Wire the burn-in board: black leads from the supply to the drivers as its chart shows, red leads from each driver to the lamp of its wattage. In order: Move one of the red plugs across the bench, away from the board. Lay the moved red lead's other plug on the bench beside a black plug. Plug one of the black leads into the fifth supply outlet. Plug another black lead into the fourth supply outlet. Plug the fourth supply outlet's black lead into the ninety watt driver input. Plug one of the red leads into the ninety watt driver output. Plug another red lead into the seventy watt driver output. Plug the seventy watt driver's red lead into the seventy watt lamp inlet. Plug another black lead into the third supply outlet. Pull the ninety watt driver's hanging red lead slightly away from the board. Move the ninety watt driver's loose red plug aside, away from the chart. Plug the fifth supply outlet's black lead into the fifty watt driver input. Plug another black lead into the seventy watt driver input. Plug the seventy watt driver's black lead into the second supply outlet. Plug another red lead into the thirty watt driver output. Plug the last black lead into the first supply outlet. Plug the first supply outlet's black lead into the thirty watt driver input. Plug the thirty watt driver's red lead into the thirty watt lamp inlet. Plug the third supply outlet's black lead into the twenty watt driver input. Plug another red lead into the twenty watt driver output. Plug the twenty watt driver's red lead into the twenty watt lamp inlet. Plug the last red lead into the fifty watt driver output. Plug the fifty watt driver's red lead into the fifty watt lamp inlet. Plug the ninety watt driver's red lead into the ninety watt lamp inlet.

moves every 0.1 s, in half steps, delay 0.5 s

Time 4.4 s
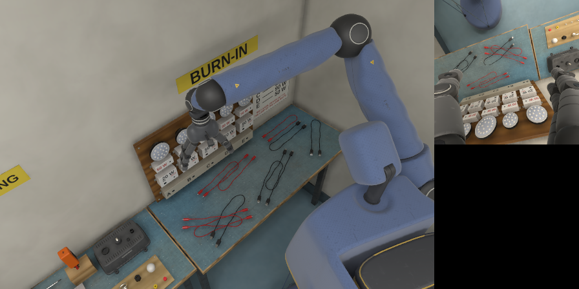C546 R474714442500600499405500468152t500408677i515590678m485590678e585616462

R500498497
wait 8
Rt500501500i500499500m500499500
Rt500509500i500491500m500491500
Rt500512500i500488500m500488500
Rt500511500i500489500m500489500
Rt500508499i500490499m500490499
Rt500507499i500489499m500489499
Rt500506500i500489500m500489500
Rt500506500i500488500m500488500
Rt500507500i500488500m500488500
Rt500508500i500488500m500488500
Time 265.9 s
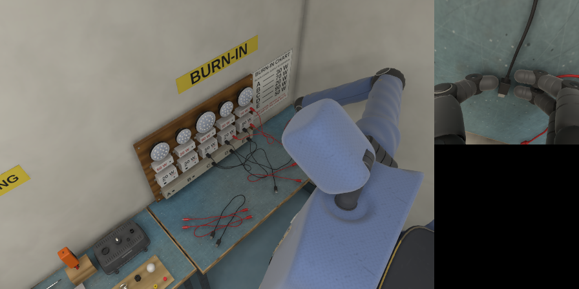C546 R595852571512598517408505539024t500475659i515521656m485523660e653697509

Rt500504500m500495500
Rt500503500i500499504m500495500
Rt500503500m500495500
Rt500499500i500504504m500500499
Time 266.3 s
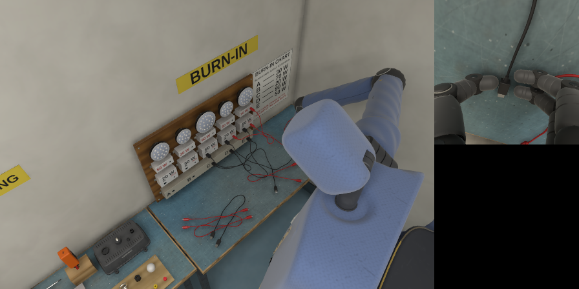C546 R595852571511598517408504539020t500478659i515520657m485521660e653697509

Rt500500499i500502503m500499499
Rt500502498i500501502m500498498
Rt500504497i500499502m500497498
Rt500503498
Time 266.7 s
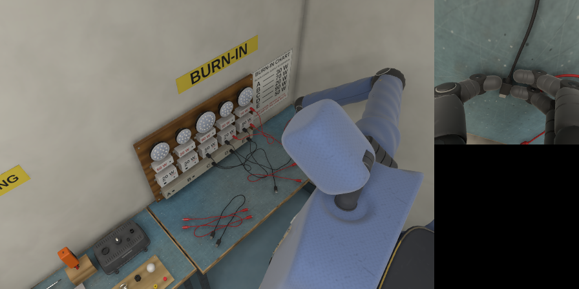C546 R595852571511598516408504539014t500482659i515519656m485516660e653697509

Ri500499503m500497499
hold
hold
hold
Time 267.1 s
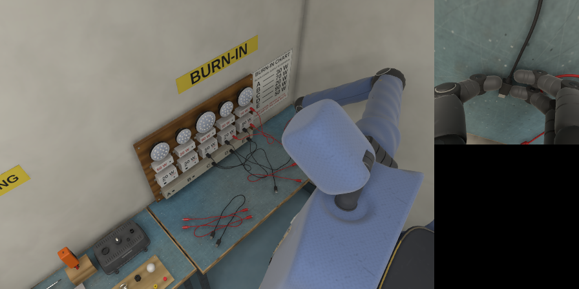C546 R595852571512598516408504539014t500482658i515520656m485516660e653697509

hold
hold
hold
R507504493t500506497i500496502m500494497
R507500493t500511494i500493500m500490495
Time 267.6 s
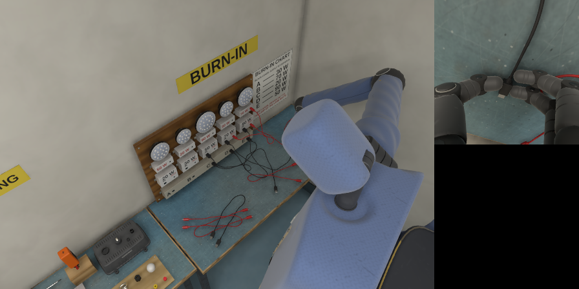C546 R595852571512598516408504539013t500483657i515520655m485516659e653697509

R506496494t500512494i500492500m500489495
R503488494m500488495
R500466492t500512493i500494499
R497442486t500511494i500495499
R495418482500498500500t500509495i500497500m500489496
R494402477500496500500t500510494i500496499
R488388472500492500500t500512493i500495498m500487494
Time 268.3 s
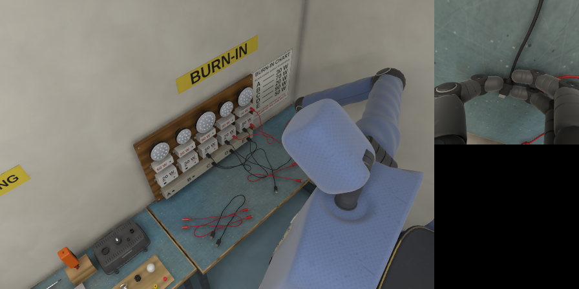C546 R596851570513598517408505539010t500484658i515515657m485516660e654696509

R482384464499488499500t500513492i500493497m500486493
R475386454499486499500t500514492m500485493
R467392445499484499500i500493497
R456398433497482500500
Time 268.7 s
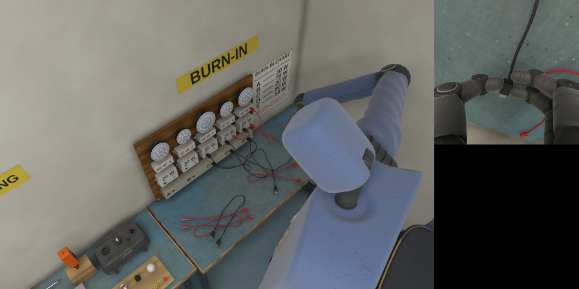C546 R595839568513598517408505538009t500484658i515515658m485516660e659687507

R449408426497482500500
R443416420499480499500
R441424415497480497500
R435430412496478499500
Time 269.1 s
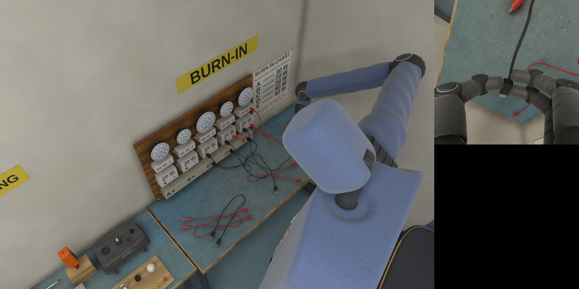C546 R589814559511598519404505528009t500484658i515515658m485516661e666676504

R435440415497478500500
R451460439499484499500
R470478465499492499500
R483490478499494499500
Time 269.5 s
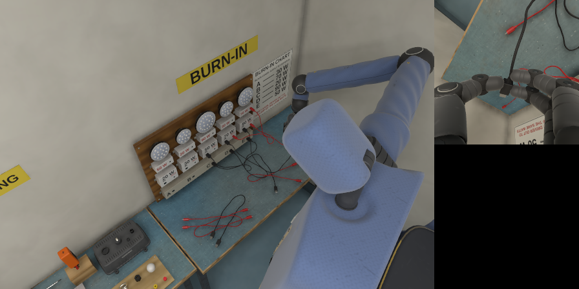C546 R578796543509598520401506514009t500484659i515514658m485516661e668672503

R484490479t500513492m500486493
R484488479499496499500t500510494i500496499m500488495
R484486479499494499500
R484488479500494500500
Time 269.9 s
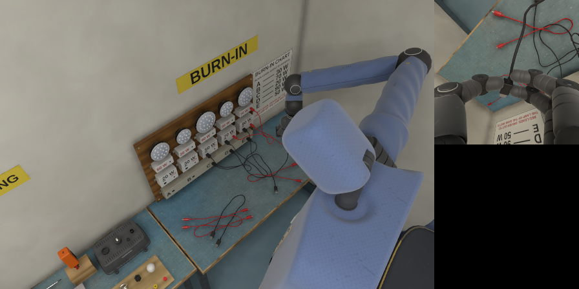C546 R568788531507598521400506503009t500484659i515514658m485516661e665675505

R481488479500496500500
R484488479500496500500
R486488480500494500500
R487492485
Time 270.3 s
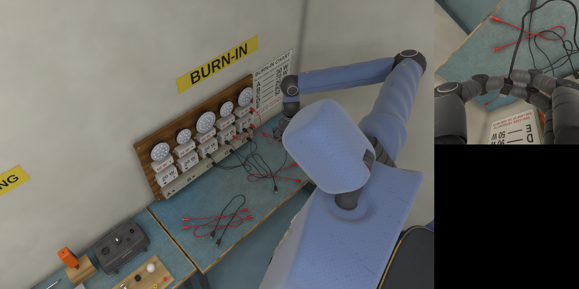C546 R566786528507598520400507500009t500484659i515515658m485516661e663677506

R490494487500498500500
R491494489500498500500
R493494490
R491494489499498499500
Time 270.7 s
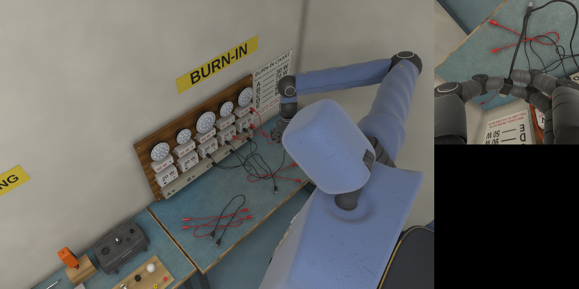C546 R562784524506598520400506496009t500484659i515515659m485516661e661678507

R493494487499498499500
R491494489500498500500
R491494489500498500500
R494494489500496500500e494488506
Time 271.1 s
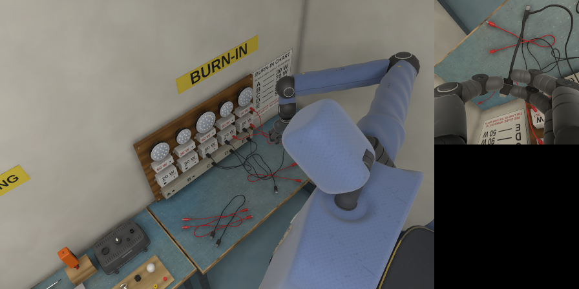C546 R560783522505598521400506494009t500484659i515515659m485516661e659679508

R493492490e493476507
R491492489e493476507
R490494487500498500500e490482507
R491496486500496500500e492486506
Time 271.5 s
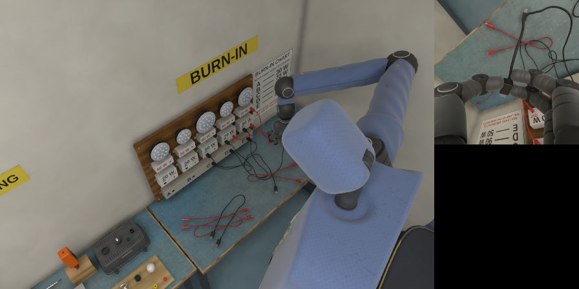C546 R558783521505598520400506493009t500484659i515515659m485516661e658678509

R490490487
R488490486500496500500
R491492486
R493496487
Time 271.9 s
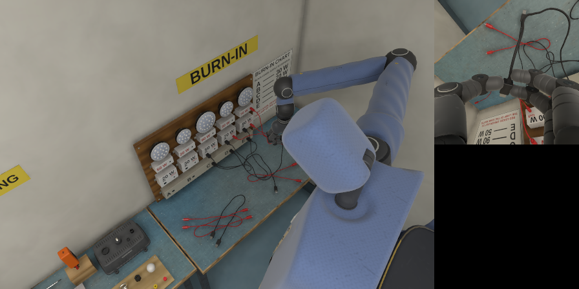C546 R557783519504598520401506492009t500484659i515515659m485516661e656676510

R493494490500498500500
R493494490
R493494487500496500500e496492504
R493494487
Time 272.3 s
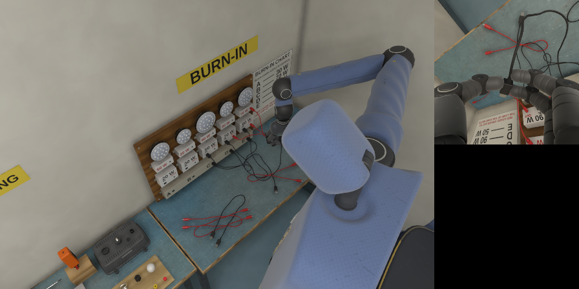C546 R555782517504598520401506489009t500484659i515515659m485516661e654674511

R490492490500498500500
R468492469500492500500e469494518
R433488443500482500500e427486532
R407488424501474499500t500511494i500495497m500487494e393478544
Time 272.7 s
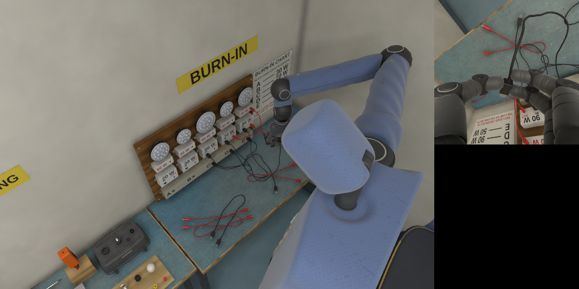C546 R553781516504598520401506488009t500484659i515515659m485516661e652674512

R400494420499474499500
R398500424499474499500m500488494
R400506428500474500500t500512493i500494497m500487494
R401510430500474500500m500486494e370498525
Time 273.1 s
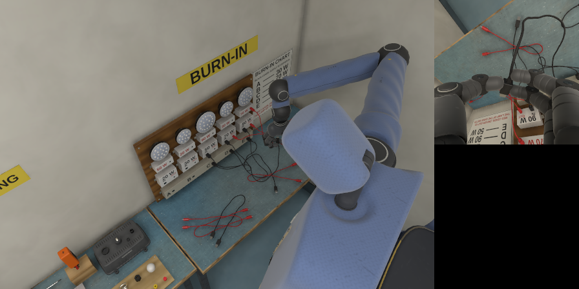C546 R548780512503598520402506483009t500484659i515515659m485516661e643671516

R401514430499474501500t500511494i500495498m500488495e372500518
R400518437499476501500t500512493i500494497m500487494e376494511
R400522442499476501500t500513492i500493496m500485493e377484504
R402532449500478500500t500515491i500492495m500484492e373476497
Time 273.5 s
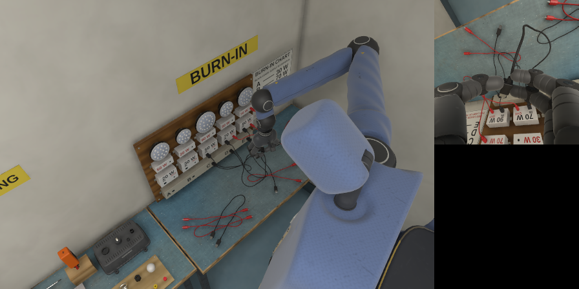C546 R527780497500598521407508465009t500484659i515515659m485516661e615669526

R403540456500478500500e381484491
R403550471499478501500i500492496e398504488
R409564485499478501500
R419578500499480501500
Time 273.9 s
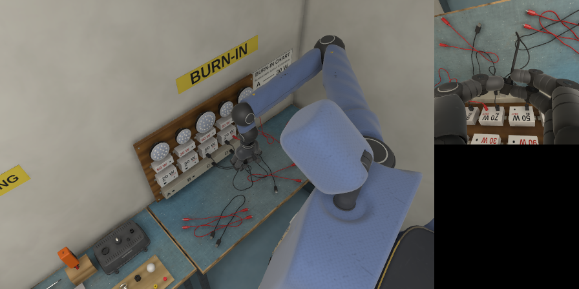C546 R506784484496598520414507449009t500484659i515515659m485516661e584666529

R428586517499480501500
R435592532500482503500e482562496
R441596543500482503500e483558492
R441592549500484503500e491562494
